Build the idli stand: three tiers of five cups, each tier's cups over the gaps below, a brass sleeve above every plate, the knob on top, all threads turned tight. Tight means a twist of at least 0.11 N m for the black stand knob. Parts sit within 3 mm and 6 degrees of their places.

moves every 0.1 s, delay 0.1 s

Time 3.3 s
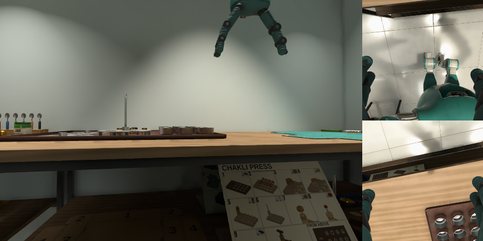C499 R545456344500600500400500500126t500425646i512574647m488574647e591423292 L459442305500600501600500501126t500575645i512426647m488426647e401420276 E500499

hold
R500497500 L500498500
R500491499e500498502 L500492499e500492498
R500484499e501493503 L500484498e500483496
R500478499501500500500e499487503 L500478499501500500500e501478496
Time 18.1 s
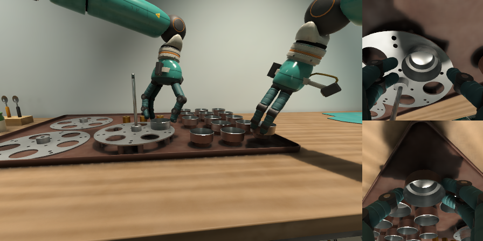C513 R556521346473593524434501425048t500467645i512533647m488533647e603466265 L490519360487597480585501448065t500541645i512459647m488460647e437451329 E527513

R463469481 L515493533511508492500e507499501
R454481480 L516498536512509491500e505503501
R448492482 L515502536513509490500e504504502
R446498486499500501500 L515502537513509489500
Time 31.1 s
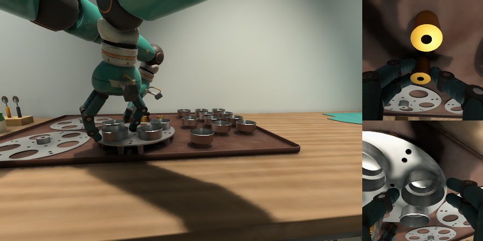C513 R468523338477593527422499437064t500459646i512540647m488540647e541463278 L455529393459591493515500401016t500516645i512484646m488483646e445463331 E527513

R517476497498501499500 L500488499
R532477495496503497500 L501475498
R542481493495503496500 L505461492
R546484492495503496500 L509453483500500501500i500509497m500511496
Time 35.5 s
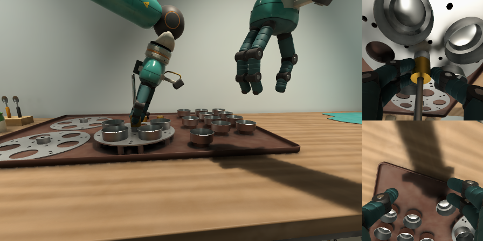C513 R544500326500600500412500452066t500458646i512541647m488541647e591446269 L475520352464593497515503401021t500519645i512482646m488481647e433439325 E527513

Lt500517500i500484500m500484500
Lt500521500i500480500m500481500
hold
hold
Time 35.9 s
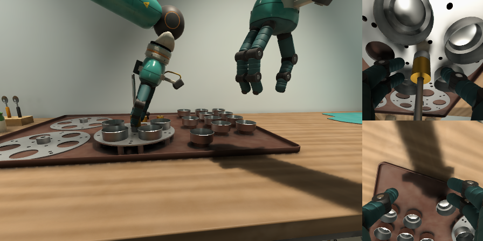C513 R544500326500600500412500452066t500458646i512541647m488541647e591446269 L475520352464593497515503401055t500536645i512465647m488465647e433439325 E527513

hold
hold
L502496500501499500500
L507489502501497499500
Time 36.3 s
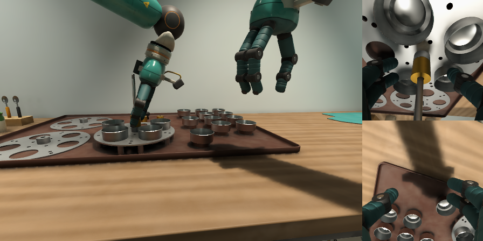C513 R544500326500600500412500452066t500458646i512541647m488541647e591446269 L476519352464593497515503401065t500542645i512460646m488460647e433439325 E527513

L519488504500493496500
L535493508501488493500
L544499510502485492500e531501506
L547501511502484492500
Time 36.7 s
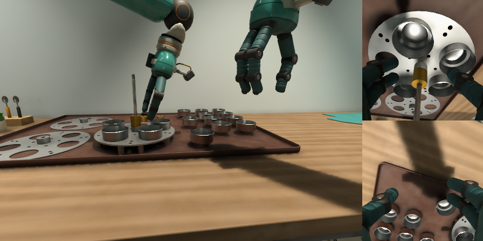C513 R544500326500600500412500452066t500458646i512541647m488541647e591446269 L487516355471596494529503404065t500542645i512459646m488459647e438439326 E527513

L547501511503484492500
L546503510503483491500
L547503510504483491500
L546504510505484492500
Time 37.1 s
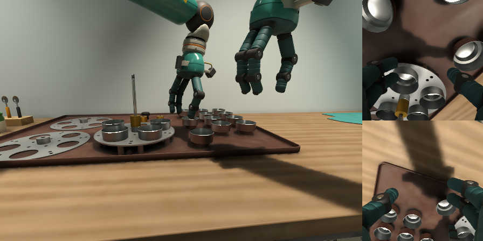C513 R544500326500600500412500452066t500458646i512541647m488541647e591446269 L508517359485599492553501415065t500542645i512459646m488459647e452441328 E527513

L547504510505484492500
L546505510506484493500
L538507508505487494500e527506497
L523508505503492496500
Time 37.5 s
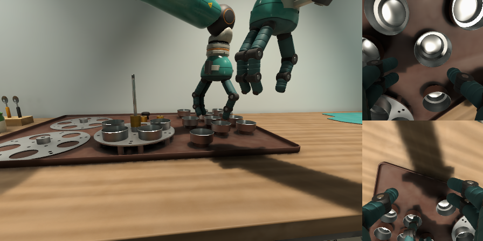C513 R544500326500600500412500452066t500458646i512541647m488541647e591446269 L528519364497600498571501430065t500542645i512459646m488459647e465446328 E527513

L510506502502496498500
hold
hold
hold
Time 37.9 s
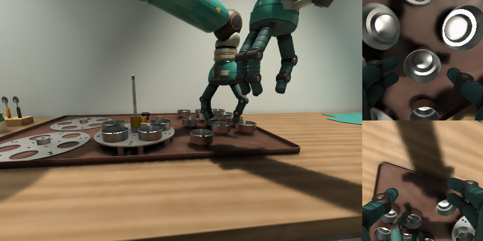C513 R544500326500600500412500452066t500458646i512541647m488541647e591446268 L533521365500600500575500434065t500542645i512459646m488459647e470447327 E527513

hold
L500509500t500495500i500504500m500504500
L500516500t500488500i500512500m500512500
L500515500t500488500i500512500m500512500
L501509500t500497500i500502500m500502500
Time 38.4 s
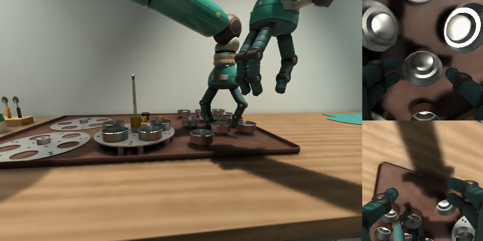C513 R544500326500600500412500452066t500458646i512541647m488541647e591446269 L533525365500600500575500434058t500538645i512463646m488463647e470449328 E527513

L500505500t500496499i500502499m500502499
L500503500t500492498i500505499m500505499
Lt500491498i500507499m500507499
L500499500t500489498i500509499m500509499
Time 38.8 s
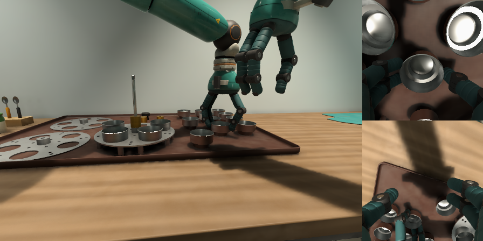C513 R544500326500600500412500452066t500458646i512541647m488541647e591446269 L533527365500600500575500434049t500533645i512467646m488467646e471450328 E527513

L499489500i500509499
L497477502500499500500i500509499
L487468509500495500500
L475465515500491500500
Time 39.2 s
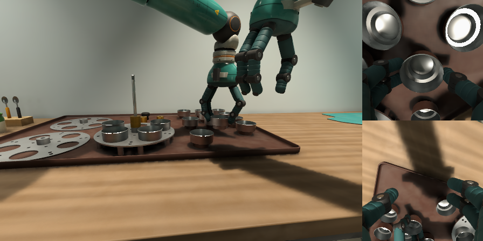C513 R544500326500600500412500452066t500458646i512541647m488541647e591446268 L531521366500600500576500435048t500532645i512468646m488468647e470448328 E527513

L464471518500488500500
L458479519500486500500e470486499
L453487516499484500500
L450491512499483500500
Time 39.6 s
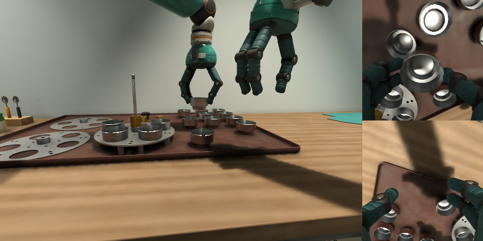C513 R544500326500600500412500452066t500458646i512541647m488541647e591446269 L515509374500600500587500451048t500533645i512468646m488468647e459441327 E527513

L448496506500483500500
L448501501500483501500
L449505495500483501500
L451510490500484500500e455496488
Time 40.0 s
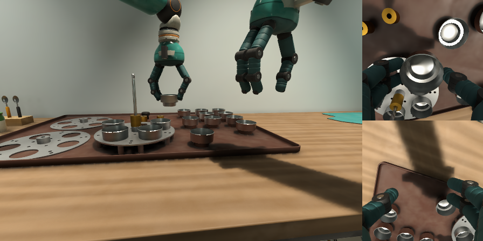C513 R544499326500600500412500452066t500458646i512541647m488541647e591446269 L492508375500600500597500476048t500533645i512468646m488468647e440438326 E527513

L455518487500485500500
L461524486500487501500
L476522491500493501500
L491516496499497500500
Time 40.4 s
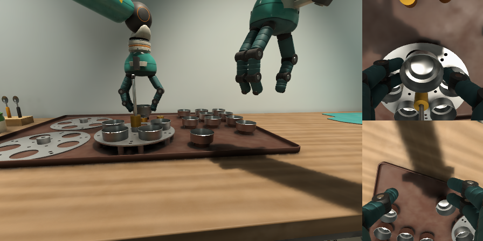C513 R544500326500600500412500452066t500458646i512541647m488541647e591446269 L474516369500600500600500497048t500532645i512468646m488468647e422439320 E527513

L498509499
L500503500
hold
hold
L501500500
